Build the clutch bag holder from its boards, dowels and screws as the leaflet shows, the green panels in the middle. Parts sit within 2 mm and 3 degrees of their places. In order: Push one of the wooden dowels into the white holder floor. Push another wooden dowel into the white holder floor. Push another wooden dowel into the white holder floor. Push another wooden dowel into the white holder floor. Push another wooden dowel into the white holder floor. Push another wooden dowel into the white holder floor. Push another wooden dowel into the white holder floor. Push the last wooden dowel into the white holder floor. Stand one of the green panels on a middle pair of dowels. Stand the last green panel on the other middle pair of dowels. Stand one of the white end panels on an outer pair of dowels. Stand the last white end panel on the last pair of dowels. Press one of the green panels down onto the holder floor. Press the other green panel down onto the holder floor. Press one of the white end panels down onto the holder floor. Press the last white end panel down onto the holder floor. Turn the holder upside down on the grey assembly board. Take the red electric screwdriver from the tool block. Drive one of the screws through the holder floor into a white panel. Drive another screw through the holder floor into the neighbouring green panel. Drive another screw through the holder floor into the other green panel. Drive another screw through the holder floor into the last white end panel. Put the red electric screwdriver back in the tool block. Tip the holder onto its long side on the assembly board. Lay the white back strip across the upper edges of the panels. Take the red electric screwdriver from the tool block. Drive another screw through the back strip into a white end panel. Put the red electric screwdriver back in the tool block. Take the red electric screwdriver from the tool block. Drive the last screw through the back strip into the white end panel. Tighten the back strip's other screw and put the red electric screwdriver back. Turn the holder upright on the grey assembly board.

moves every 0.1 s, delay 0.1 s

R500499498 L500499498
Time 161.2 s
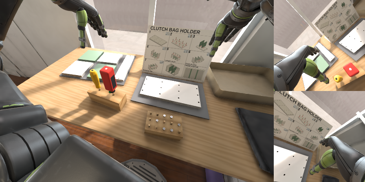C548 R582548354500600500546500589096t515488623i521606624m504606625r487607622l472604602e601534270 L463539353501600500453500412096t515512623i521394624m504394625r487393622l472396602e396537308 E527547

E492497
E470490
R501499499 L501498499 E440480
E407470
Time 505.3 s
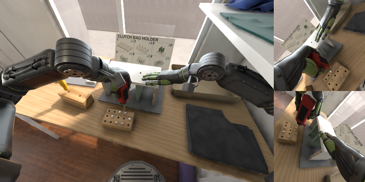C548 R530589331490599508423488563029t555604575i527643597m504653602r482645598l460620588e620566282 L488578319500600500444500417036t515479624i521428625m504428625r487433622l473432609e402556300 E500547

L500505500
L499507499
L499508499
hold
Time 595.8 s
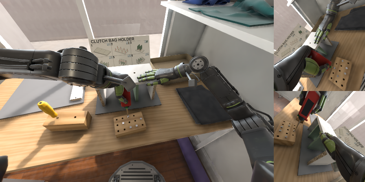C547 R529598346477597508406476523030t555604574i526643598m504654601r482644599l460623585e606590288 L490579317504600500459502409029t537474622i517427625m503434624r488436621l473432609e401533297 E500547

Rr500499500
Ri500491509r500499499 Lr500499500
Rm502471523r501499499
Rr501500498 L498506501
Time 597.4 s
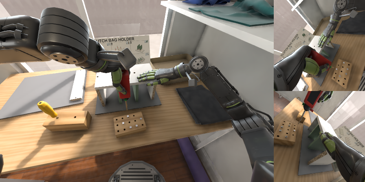C548 R529598346477597508406476523031t555604574i527643596m505655600r482646596l460623585e606590288 L490565316503600500459501409029t536474622i517427625m503434624r488436621l473432609e401526294 E500547

Rr500499500 L499505502
Ri499488512r500499501 L498515504r500499500
Ri499488512r500498502 L497521505
Rr500498503 L497522505e497509501
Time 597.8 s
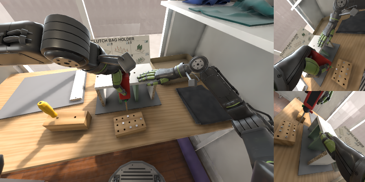C547 R529598346477597508406476523030t555604574i527643596m504655600r482646596l460623585e606590288 L489568317503600500459501409029t536474622i517427625m503434624r488437621l473432609e401528294 E500547

Ri499489511 L498515503
Rr500498503 L499506501r500501500
hold
Rr500498502
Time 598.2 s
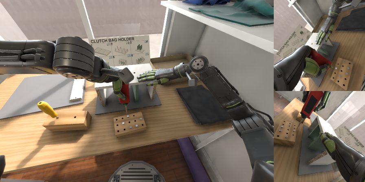C548 R529598346477597508406476523031t555604574i527644596m504655600r482646597l460623585e606590288 L488575318503600500459501409029t536474622i517427625m503434624r488437621l473432609e400531295 E500547

Ri499488512m501471524r500499501
L501501500r500499500
Rr501497503 L502505496
L502507496
L501507499
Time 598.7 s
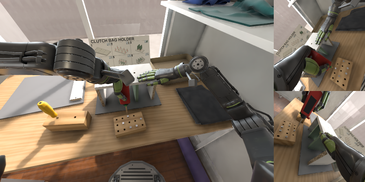C548 R529598346477597508406476523031t555604574i527644596m504655600r482646597l460623585e606590288 L489576317503600500459501409029t536474622i517427625m503434624r488436621l473432609e400531295 E500547

Rm502470524 L500506502r500501500
L499506503
Rr501497503 L499505502
L499507502
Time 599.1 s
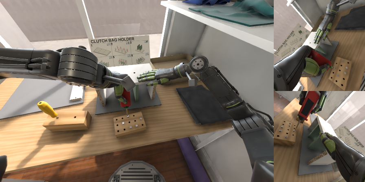C547 R529598346477597508406476523031t555604574i527644597m504655600r482645597l460623585e606590288 L489579317503600500459501409029t537474622i517427625m503434624r488437621l473432609e400532296 E500547

Rr501497504 L500508502r500499500
Rr501496504
Ri500488511r501497504 L499508501
hold
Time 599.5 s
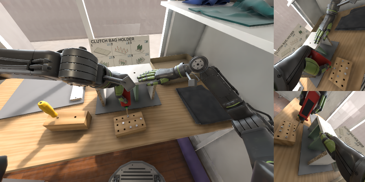C547 R529598346477597508406476523030t555604574i526644597m504655600r482645597l460623585e606590288 L489579317504600501459502409029t537474622i516427625m503434624r488436621l473432609e400533296 E500547

L499505500t496473491r500501500
L499501500
L499495500
Rr500497503 L499488501
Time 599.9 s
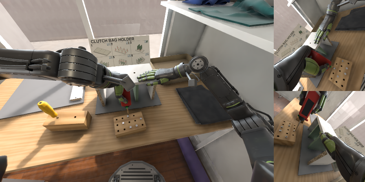C547 R529598346477597508406476523030t555604574i527643597m504655600r483645597l460623585e606590288 L489579317504600500459502409029t537474622i517426625m503434624r488437621l473432609e400533296 E500547

L500480502r500499500
L500474501
L500474501
L500477502
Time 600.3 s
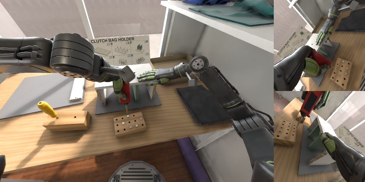C548 R529598346477597508406476523030t555604574i527643597m505655600r483645597l460623585e606590288 L489570316503600500459501409029t537474622i517427625m503434624r488436621l473432609e401528294 E500547

L500484502r500501500e501490496
hold
Rr500497504 L500498501
hold
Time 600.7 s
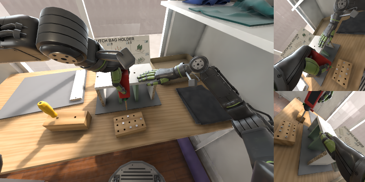C547 R529598346477597508406476523030t555604574i527643597m505655600r483645597l460623585e606590288 L489565316503600500459501409029t537474622i517427625m503434624r488437621l473432609e401525293 E500547

Lr500499500
Rr500498502 L500506502
Rm501470523 L500516502
L501521502
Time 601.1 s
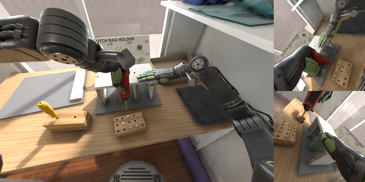C547 R529598346477597508406476523030t555604574i527643597m505655600r483645597l460623585e606590288 L489567317503600500459501409029t537474622i517427625m503434624r488436621l473432609e401527294 E500547

Rr500497503 L501521502r500501500
Ri499489511m501470523r500496503 L501515501
L500506501
hold
